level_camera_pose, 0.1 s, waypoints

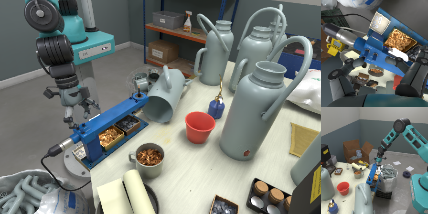R -235 408 444, 17 96 -20, 14 18 97, 40, tips 0 -29 107, 19 86 109, 0 27 109, -19 86 109. Camera 565, 3 60 80, 100 -4 0
R441602361517596480514518597040t500500500i500500500m500500500r500500500

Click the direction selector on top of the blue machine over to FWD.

R441603361516597480514518597040m500499500
